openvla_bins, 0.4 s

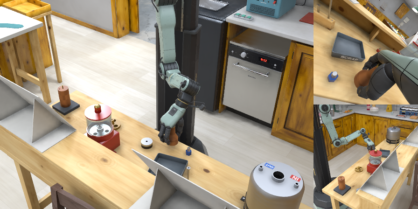R 76 161 1816, 1 82 57, -79 35 -50, 50, tips 20 21 148, 31 91 150, 8 91 150, -13 50 69. Base. Camera 1237, -1 -82 -58

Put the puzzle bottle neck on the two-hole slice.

71 54 116 128 128 128 79 128 128 128 128 128 128 128 128 128 128 130 127 128 128 128
